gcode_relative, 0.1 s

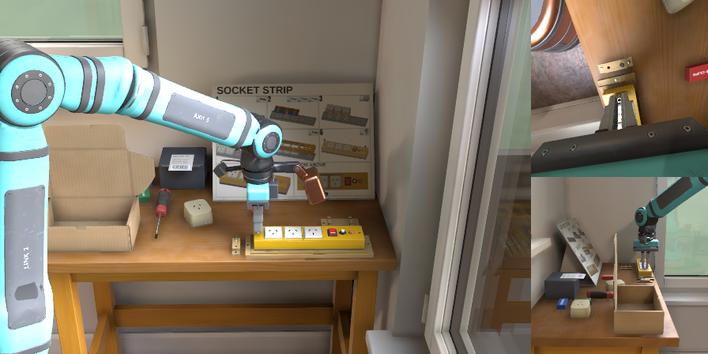R 636 -90 64, 0 0 -100, 76 66 1, 8. Base. Camera -410 -989 918, 68 57 -47, 64 -77 0

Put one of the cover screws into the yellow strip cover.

G91 G1 X-0.1 Y0.0 Z-1.5 A0.0 B0.0 C0.0 S0.0
